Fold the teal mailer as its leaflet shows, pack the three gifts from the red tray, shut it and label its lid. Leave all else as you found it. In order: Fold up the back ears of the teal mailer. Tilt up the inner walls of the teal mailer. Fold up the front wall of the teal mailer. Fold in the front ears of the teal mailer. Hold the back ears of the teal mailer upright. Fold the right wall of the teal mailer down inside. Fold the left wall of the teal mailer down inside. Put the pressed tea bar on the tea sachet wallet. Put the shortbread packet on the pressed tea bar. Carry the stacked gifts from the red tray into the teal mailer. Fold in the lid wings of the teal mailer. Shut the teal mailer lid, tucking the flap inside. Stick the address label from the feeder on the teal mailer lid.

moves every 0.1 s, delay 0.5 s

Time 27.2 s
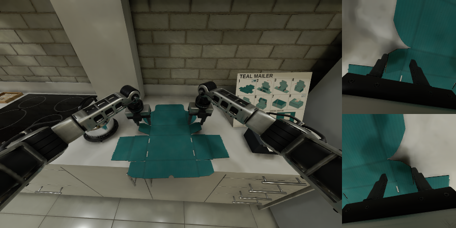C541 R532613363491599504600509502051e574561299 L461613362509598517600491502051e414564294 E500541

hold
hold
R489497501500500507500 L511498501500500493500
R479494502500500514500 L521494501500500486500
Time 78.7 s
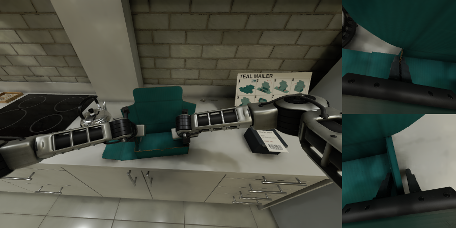C541 R517621344513590542598481509033e574545304 L456613347498580560600501503002e394561281 E500541

hold
R498500500503501507500
R495494500502501514492e518497495
R495494506502498513500
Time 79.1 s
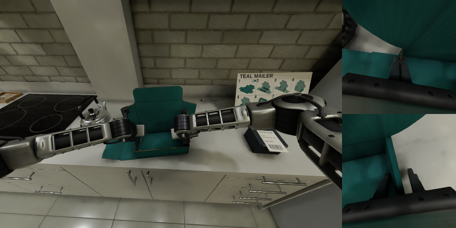C541 R517620344517589543597478507042e573544304 L456613347498580560600500502002e394561281 E500541

R496497512502495508466
R497501509501496506500
R495501503500499506500
R497501502501501503500
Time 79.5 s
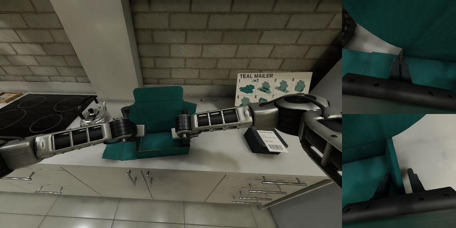C541 R517620344511589543599484506042e574544303 L457613347499580560600500502002e394561281 E500541

L505500498500502500528
hold
hold
hold
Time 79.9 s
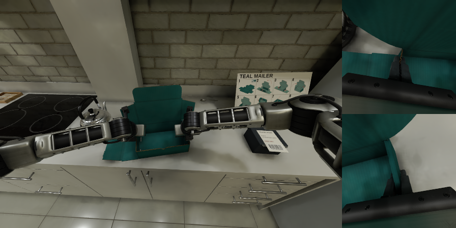C541 R515619346496590544599498512010e581544301 L456613347498580560600501503002e393560281 E500541

hold
hold
L500497500500499500500
L500480498499496500500
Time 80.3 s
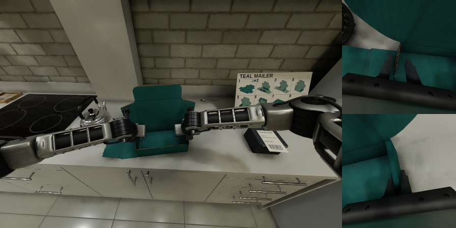C541 R514619347495590544599500512009e581544301 L457613346499580560600501501030e394561281 E500541

L500463494498496501500
L501465490495507505500e494479506
L502479486493522509540
L502491485492531511540
L503498485492535512540
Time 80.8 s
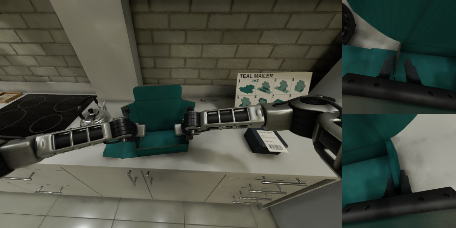C541 R514619347495589544599500511009e581544301 L457612346498580559600501502030e394560281 E500541

L503500485492536512540
L503501484492536512500
L502501484492536513500
L501501484492537513500
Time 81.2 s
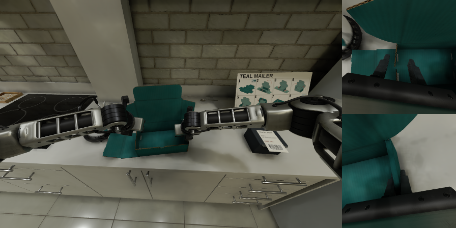C541 R514619347495589544599500511009e581544301 L458599341501584554598509484060e392553283 E500541

L501501484492537512500
L500503485492535512500
L500514488493530510500
L500525492495522508500e506502506
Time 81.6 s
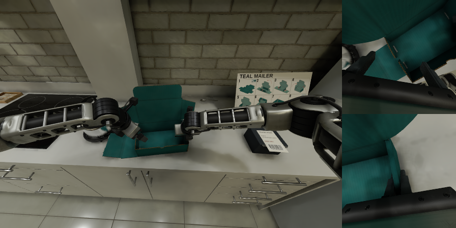C541 R514619347495589544599500511009e581544301 L459599334510591540573520435110e388548282 E500541

L500522497497512504500
L500513501
L500509502
R500501500500501500526 L499509502
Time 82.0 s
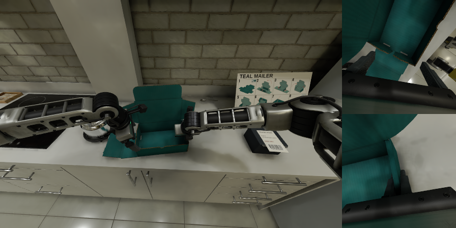C541 R514619347495589544599500511009e581544301 L459600328510597524526520406110e389544283 E500541

R497501500
R495500500 L500502501
R493499500
R494499499 L500501500500500500486
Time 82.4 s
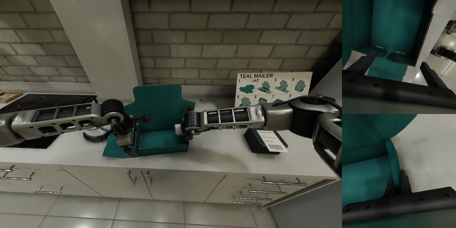C541 R514619347495589544599500511009e581544301 L459608327508598518510518402110e391545285 E500541

R496500500 L500501501
R498500500 L500501503
L500501505
R501500500500500500490 L499501505
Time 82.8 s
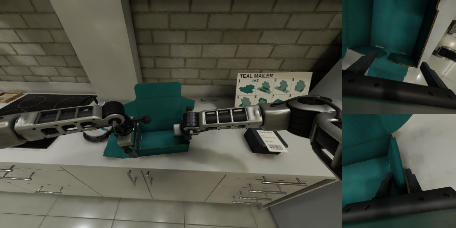C541 R513619347496589544599500510035e580544301 L459610328508598519511518402110e391546285 E500541

R506499501500500500490
R510497501500500500496 L500501501
R509497501
hold
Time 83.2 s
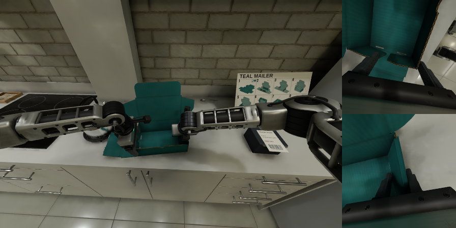C541 R511618346496589545599500510035e579545302 L459610328508598519511518402096e391546285 E500541

hold
hold
hold
hold
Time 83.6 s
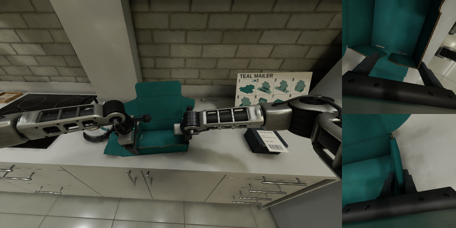C541 R514618347496589545599500510022e581544301 L459610329508598519511518402096e391546285 E500541

L500486499
L500473501499500500497
R500500500 L499475510495500503497
R499500500500499500514 L498488519489501505500
R495501500 L499502523487501506500
R491500499500500500500 L498511520489501505500
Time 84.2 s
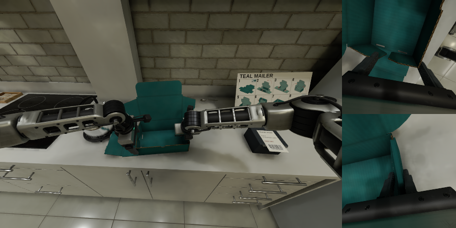C541 R514617347496589545599500510022e581544301 L459609329508598519511518402096e391546285 E500541

R493500499 L499512512494500503500
L499510504498500501492
L500508500
L500507500500500500492
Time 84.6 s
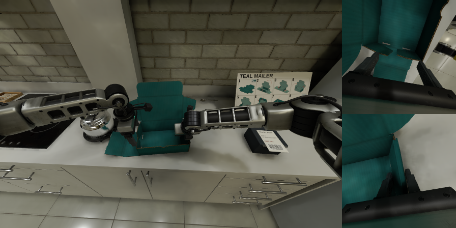C541 R514617347495589545599500511036e581544301 L458601335504600509509508401093e395542289 E500541

R499501500 L500509499
L499510499
hold
R500499501 L499510498
